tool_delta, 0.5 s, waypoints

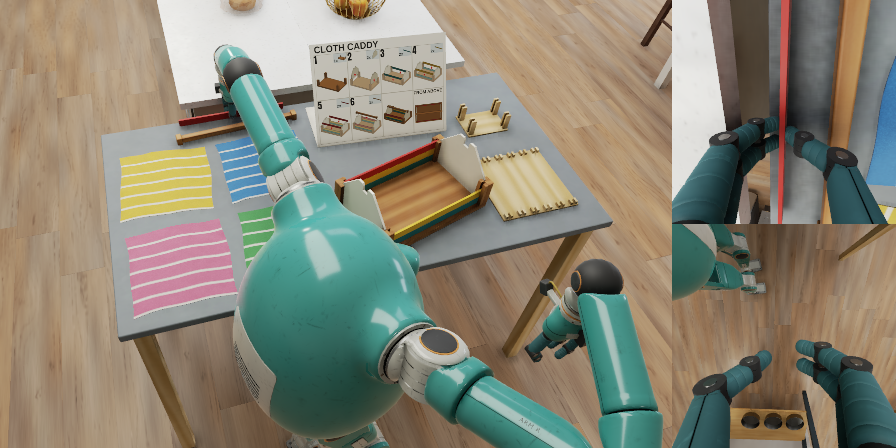R 441 967 507, 0 100 0, 92 0 40, 26, tips 0 -22 146, 12 21 146, -12 21 147. L -272 1202 1436, -6 98 18, 27 19 -94, 0, tips 0 8 145, 12 -10 146, -12 -9 147. Base. Camera 2090, 4 77 64, 100 -5 0

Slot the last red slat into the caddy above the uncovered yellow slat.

R500500500500500500501t500500500i500500500m500500500 L501510433500500500500t500479487i500518491m500519491 B500500500
